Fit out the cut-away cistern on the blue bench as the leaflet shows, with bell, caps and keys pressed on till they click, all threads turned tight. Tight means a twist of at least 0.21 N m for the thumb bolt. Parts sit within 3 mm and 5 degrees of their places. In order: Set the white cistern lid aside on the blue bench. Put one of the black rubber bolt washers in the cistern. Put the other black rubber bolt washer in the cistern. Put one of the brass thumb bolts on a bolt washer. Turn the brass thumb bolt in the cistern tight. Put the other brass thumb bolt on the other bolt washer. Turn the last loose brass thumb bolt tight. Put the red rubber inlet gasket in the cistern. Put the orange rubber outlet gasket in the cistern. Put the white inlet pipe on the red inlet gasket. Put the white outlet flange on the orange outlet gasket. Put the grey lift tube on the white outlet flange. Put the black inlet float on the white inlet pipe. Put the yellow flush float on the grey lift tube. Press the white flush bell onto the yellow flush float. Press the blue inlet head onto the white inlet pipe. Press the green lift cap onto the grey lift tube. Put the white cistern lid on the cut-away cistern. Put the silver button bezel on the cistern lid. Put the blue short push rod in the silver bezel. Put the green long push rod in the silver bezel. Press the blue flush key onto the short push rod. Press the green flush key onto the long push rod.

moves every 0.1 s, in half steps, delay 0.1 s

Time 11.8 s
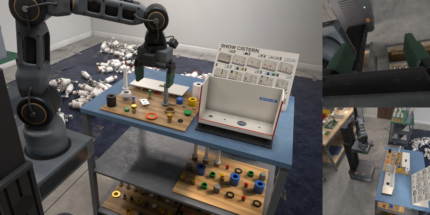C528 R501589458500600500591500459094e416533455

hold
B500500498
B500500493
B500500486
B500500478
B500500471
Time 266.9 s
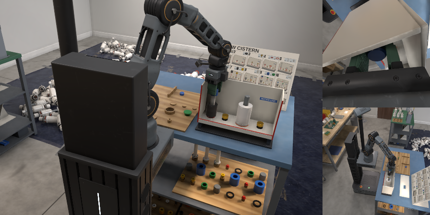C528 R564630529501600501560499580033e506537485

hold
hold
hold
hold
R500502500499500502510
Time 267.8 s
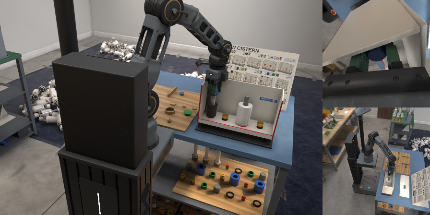C528 R564630529501600500560499580038e506537485

hold
hold
R500484500
R500462500
R496434499
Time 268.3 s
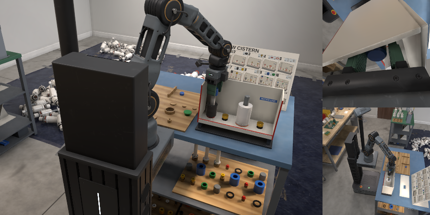C528 R564629529500600500560500580042e506537484

R490408497
R474418490498510499500
R455452483498526501500
R438484476499536502500
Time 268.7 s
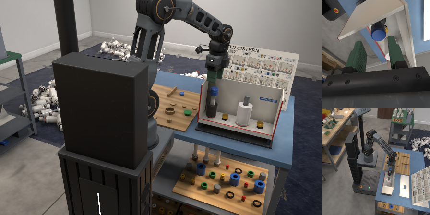C528 R562613529501600500562499578042e498534479

R429496473499538502500
R425500472500538500500
R426504474498538501500
R435510481499538502500
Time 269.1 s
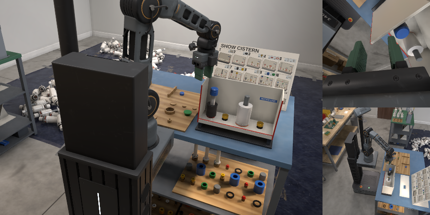C528 R548611523500600500581500559042e487533470

R445516488499538502514
R456528500499538502500
R463544514500538500500
R478566533500538500500
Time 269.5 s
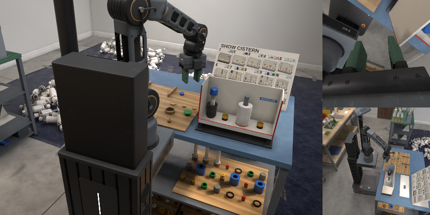C528 R536614521500600499594501535042e481533464

R496580549500536500500
R514590560499534502500
R519592564500532500500
R520594566500532500500
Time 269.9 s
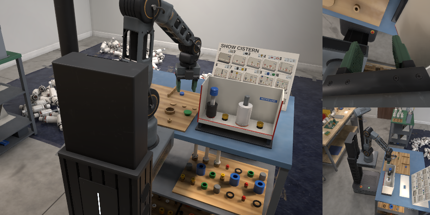C528 R534630530499600499600501509056e490533475

R520592566502532499500
R522592567502532499500
R521590564501532498500
R516580551500524500500
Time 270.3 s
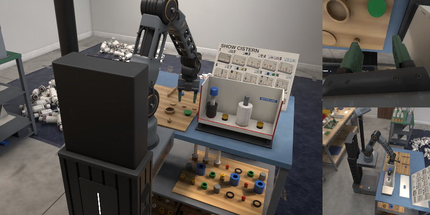C528 R538650543499600499599501485056e504539495

R510564530502514501500
R507540512
R503518505
hold
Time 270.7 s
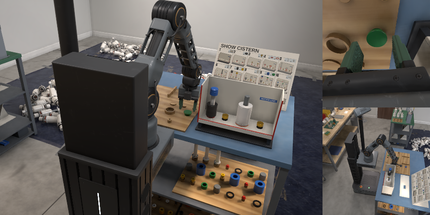C528 R540663550499600499596501473056e511547507

hold
hold
R502510501501500498500
R502522501
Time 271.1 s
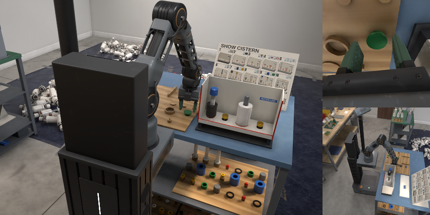C528 R540664551499600500596501474056e511547507

R502528501501502498500
R502524501
R500514500
hold
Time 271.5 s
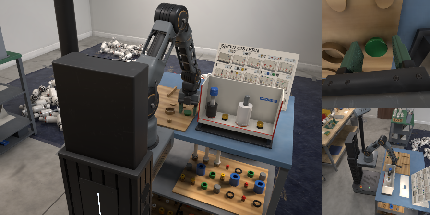C528 R540669551500600500596500473056e513549510

hold
R500500500500500500472
hold
hold
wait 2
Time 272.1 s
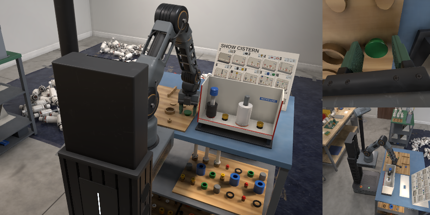C528 R540669551500600500596500473050e513550510

hold
hold
hold
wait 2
R500478500
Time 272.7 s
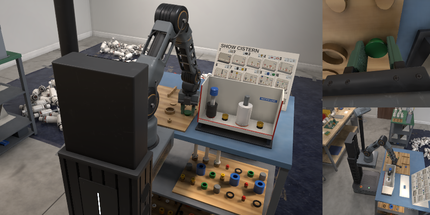C528 R540669551500600500596500473039e513550510

R500454500
R500424500
R500406500
R500394500
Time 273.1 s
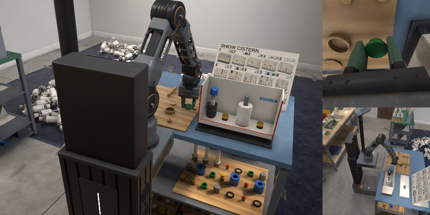C528 R540658551500600500596500473039e510545505

R500392500
R500390500
R501390498
R502390499
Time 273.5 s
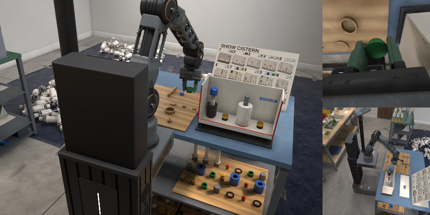C528 R540635551500600500596500473039e502538493

R507392496
R525404485
R548418472500502500500
R571450458500504500500
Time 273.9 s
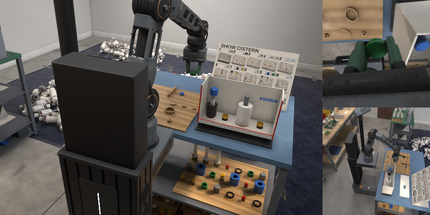C528 R543614548500600500596500473039e497535484

R586480448500506500500
R592504444500506500500
R592514444498506499500
R592518444498506499500
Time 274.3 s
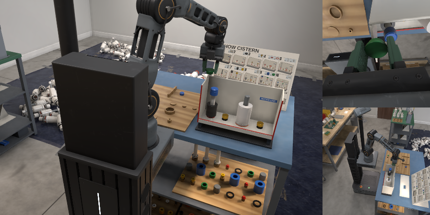C528 R561610538500600501595500469039e500535483

R594518444498506499500
R594518444500506500500
R594520442501506498500
R592520444501506498500
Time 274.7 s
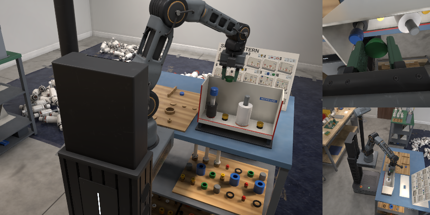C528 R580613526499600500594501465039e510538484

R587520446
R563528462498504499500
R537534480
R514524494
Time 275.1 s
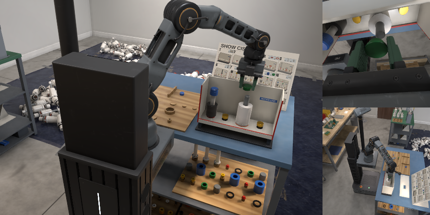C528 R596618517499600500592501462039e520542484

hold
hold
hold
R500502500
R500506500
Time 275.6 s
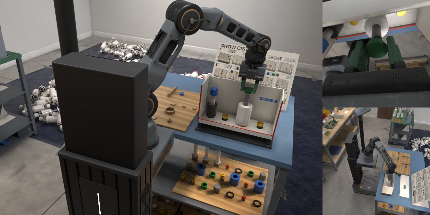C528 R597620516500600500592500462039e522543485

R500508500
R501510502
R499512502
R500512500
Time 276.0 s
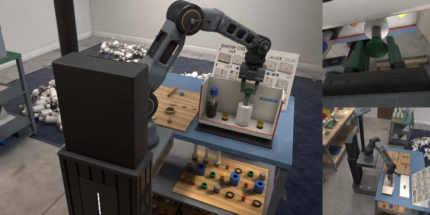C528 R597622516500600500592500462039e523544485

R500512500
R500512500
R500512500
R500510500
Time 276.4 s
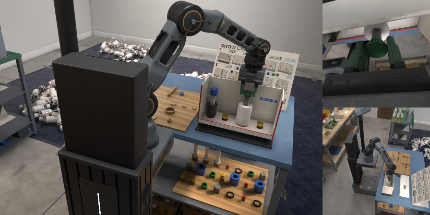C528 R597625516500600500592500462039e524544485

R500512500
R500512500
R500512500
R500512500
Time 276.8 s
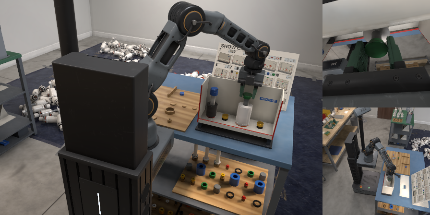C528 R597627516500600500592500462039e524545486

R500516500
R500520500
R499524502
R499528502
